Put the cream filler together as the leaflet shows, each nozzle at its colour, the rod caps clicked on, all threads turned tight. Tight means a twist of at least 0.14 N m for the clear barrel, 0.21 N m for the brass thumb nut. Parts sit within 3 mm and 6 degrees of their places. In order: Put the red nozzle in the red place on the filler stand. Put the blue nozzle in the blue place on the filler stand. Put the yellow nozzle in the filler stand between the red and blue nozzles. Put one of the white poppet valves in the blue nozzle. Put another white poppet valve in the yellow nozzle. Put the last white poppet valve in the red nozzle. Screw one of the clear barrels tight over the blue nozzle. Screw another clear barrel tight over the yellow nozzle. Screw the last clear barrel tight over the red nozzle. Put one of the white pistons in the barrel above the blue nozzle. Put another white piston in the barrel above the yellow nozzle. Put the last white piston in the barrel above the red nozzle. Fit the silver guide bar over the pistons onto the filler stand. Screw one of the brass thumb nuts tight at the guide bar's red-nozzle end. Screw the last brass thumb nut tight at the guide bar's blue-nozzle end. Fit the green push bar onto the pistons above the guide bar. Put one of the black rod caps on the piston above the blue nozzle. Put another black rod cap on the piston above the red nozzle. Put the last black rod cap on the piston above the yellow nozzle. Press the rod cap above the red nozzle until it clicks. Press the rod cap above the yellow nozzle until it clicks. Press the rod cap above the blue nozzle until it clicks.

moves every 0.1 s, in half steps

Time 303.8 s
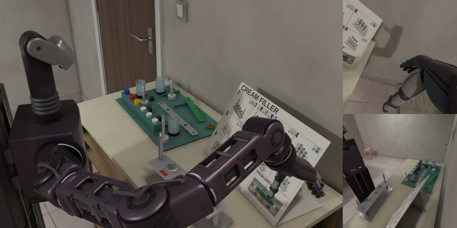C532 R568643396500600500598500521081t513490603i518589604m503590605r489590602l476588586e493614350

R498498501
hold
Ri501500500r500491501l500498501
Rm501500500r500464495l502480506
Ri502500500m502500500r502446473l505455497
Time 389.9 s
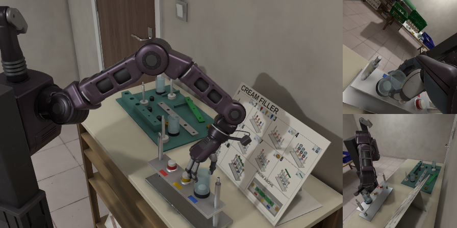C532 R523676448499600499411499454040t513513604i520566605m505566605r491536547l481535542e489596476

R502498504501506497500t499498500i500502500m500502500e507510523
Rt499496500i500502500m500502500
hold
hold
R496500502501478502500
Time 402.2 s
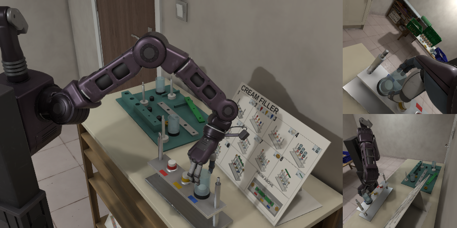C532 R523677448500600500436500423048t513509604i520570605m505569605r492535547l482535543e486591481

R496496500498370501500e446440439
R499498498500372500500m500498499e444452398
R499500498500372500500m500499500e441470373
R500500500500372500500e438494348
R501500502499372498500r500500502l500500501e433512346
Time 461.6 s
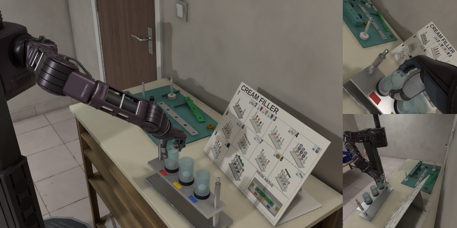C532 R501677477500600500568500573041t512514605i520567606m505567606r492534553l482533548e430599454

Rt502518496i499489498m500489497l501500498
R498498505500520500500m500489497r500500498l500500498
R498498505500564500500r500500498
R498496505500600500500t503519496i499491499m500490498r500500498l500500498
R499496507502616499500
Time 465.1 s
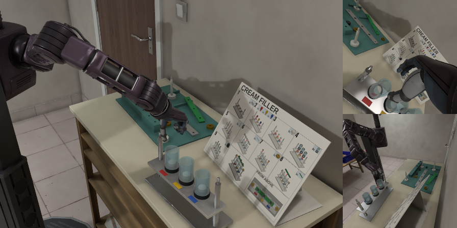C532 R502660477500600500571500571049t512508605i520570605m505570606r491534554l482532548e430580461

R498492505501474502500r500500502
Rl500500501
hold
hold
R499498503l500501501 B500500505
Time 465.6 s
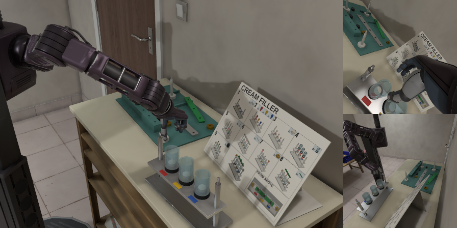C532 R501659477499600500567500574049t512508605i520570605m505570606r491534555l482532549e431582461

B500500517
B501500532
B501500545
B501500557
B501499566
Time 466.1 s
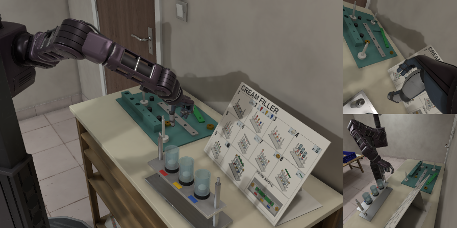C532 R507659501499600500555500584049t512508605i520570605m505570606r491534555l482533550e438582472

B501499572
B501500574
B501500573
B501500568
B501500559
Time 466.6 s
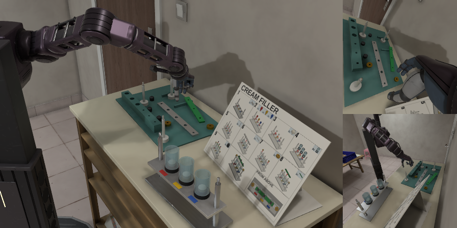C532 R508659543499600500531501595049t512508605i520570605m505570606r491534555l482533550e449582497

B501500549
B501499535
B500499521
hold
hold
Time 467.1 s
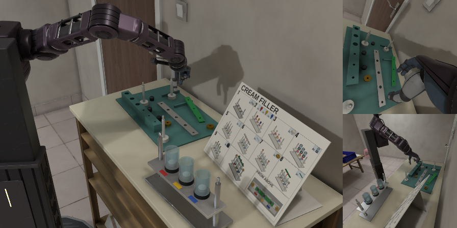C532 R506659557499600500522501597049t512508605i520570605m505570606r491534555l482533550e452582508

hold
hold
hold
hold
R498506501e503510501
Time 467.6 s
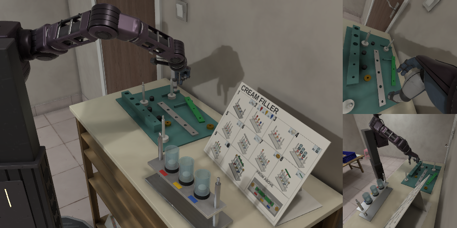C532 R506659557499600500523500597049t512508605i520570605m505570606r491534555l482533550e452582508

R496522502e503526501
R496540502e503542501
R497550504e504550503
R499548503e504550503
R498538501e501544502
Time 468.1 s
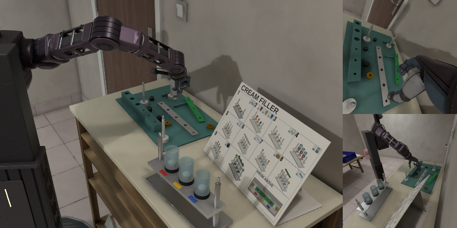C532 R506670557499600500523500597049t512508605i520570605m505570606r491534555l482533550e452591508

R496520502e498528501
R496506502
hold
hold
hold
hold
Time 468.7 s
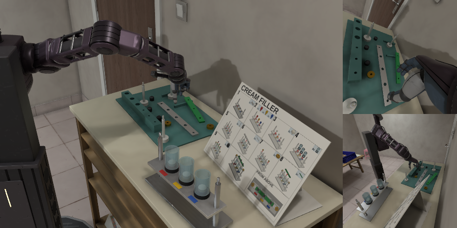C532 R506672557499600500523500597049t512508605i520570605m505570606r491534555l482533550e452594508

R468498549499480498500
R438498594501458497500t500505500i500494500m500494500
R422502624499446498500t500511500i500488500m500488500
R420508625500444500500t500511500i500488500m500488500
R420512625500444500500t500510500i500495500m500494500e536520561
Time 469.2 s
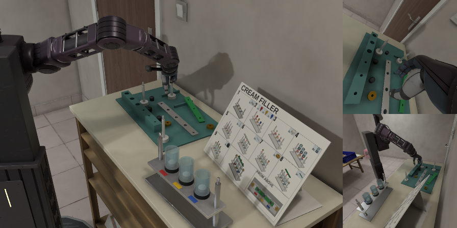C532 R493672578500600499491501600031t512517605i520560605m505561606r491534555l482533550e456593517

R422514619500444500500t500504500i500497500m500496500
R421516622500444500500t500501499m500498499
R421518622501446502500t501506498i499494499m500495498r500500499l500500499
R421524622503446501500t500501500i500499500m500499500r500499500l501500500
R428528610503450501500
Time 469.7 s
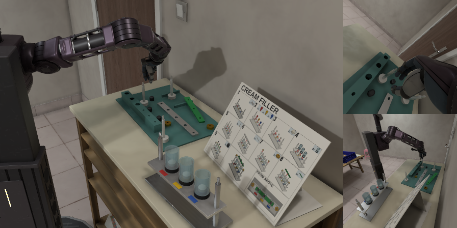C532 R474677608500600499446501584019t513524604i520555605m505555604r491534555l482533550e465601537

R454520571502468499500r500500501
R480508527
R495498503
hold
hold
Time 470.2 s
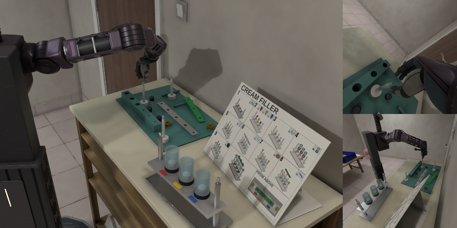C532 R468679616500600500434500575022t513522605i520556605m505556605r491534556l483533550e467607544

hold
hold
hold
R499500498
hold
R498500501
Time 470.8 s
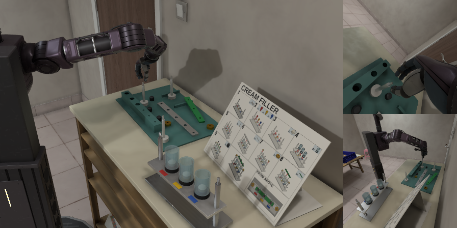C532 R468679616500600500435500576022t513522605i520556605m505556605r491534556l483533550e467607544

hold
hold
R497524499
R497548499
R497562499
R498558501t500502500i500499500m500499500
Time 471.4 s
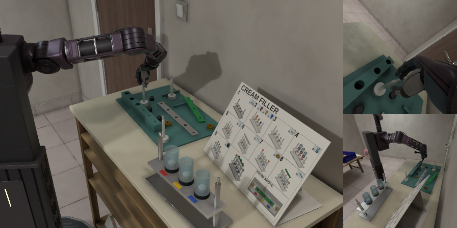C532 R468687616500600500435500576022t513522605i520556605m505556605r491534556l483533550e467610545

R497544499t501507499i500497499m500497499r500500499l500500499
R497526499t500501500i500499500m500499500r501500500l500499500
R498510501t500505499i500497500m500497499r500500499l500500499
Rt500499500i500501500m500501500r500500501l500500501
Ri500499500m500499500
Rt500503500i500495500m500496500
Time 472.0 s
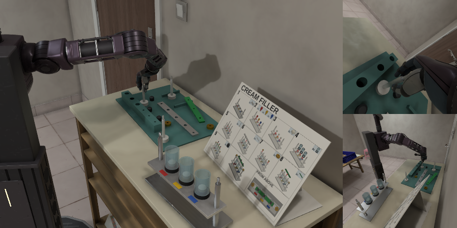C532 R468694616500600500435500576016t513526604i520554605m505554605r492534556l482533550e468614547

Ri500496500
Ri500495500m500495500l500500499
Rt500504500i500495500m500496500r500500499
Ri500495500m500496500
Rt500499500i499500500m500496500
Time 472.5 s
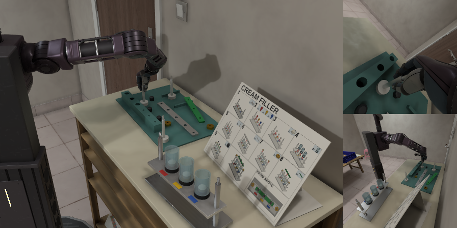C532 R468693616500600500435500576007t513529605i521548606m505548605r492534555l482533550e468614547

R497500499m500495500
Rt500503499i499497499m500500499
Rt501508498i500494499m500500499r500500499l500500499
Ri500495499r500500498l500500498
Rt500506499r500500497
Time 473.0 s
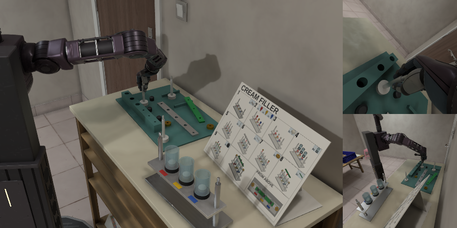C532 R468694616500600500435500576005t513529604i521548606m505547605r492534554l482533549e468614547

Rl501500498
Rl501501498
Rt501505499r500501498
hold
hold
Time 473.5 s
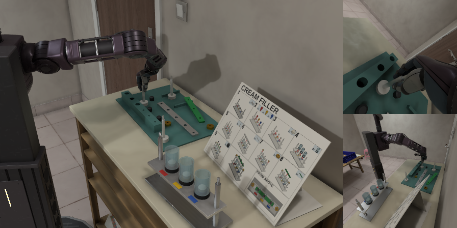C532 R468693616500600500435500576005t512529605i521548606m505547605r492535551l482534546e468614547

R495454498498498501500
R488410494498494501500t502506498m500498499e492460470
R473388480500484500500i499495498
R454394464500472500500
R443404454500464500500t502506498r500500499l500500499
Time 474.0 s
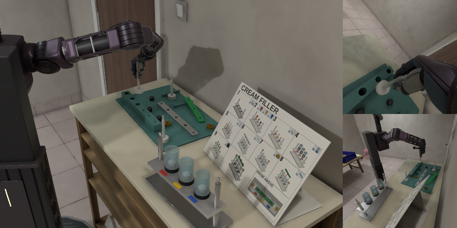C532 R462673612501600500425500566005t513530604i521548606m505546605r492535551l482534546e466604541

R436410451498460501500
R433416448499458503500m500499500
R429418445499456503500i498494498
R426426442501454502500
R427436444498454501500
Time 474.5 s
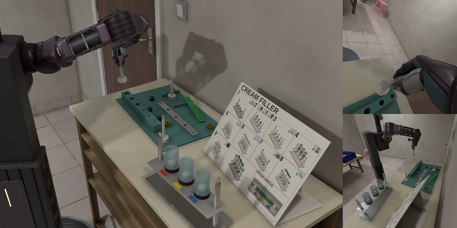C532 R446653598501600500406500535005t513530604i520548606m505546605r492534550l482534545e460593530

R451460463498470501500
R478484486
hold
hold
hold
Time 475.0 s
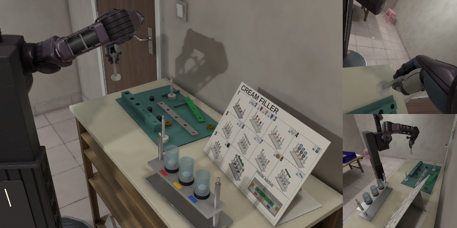C532 R442650595500600499404500526005t513530604i520548606m505546605r492534550l482534545e459591528

B498498499
B491494497
B480487494
B469480490
B460475487
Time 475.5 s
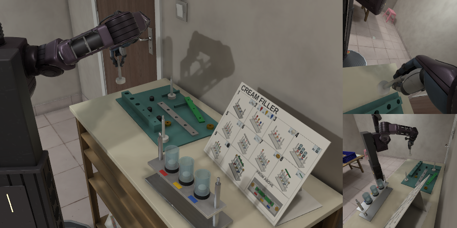C532 R450650584500600499404500529005t513530604i520548606m505546605r492534550l482534545e464591519

B453470485
B449467484
B446465483
B444465482
B445465482
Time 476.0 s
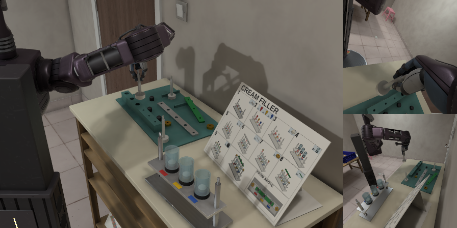C532 R473650550500600499406500535005t513530604i520548606m505546605r492534550l482534545e482591486

B450468484
B456472486
R493500508500498500500 B463476488
R495500507 B472482491
B483489494
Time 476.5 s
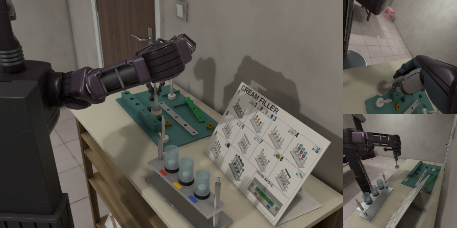C532 R488650525500600500407500538005t513530604i520548606m505546605r492534550l482534545e496591458

B492495497
B494495498
B488489496
B478481493
B468473489
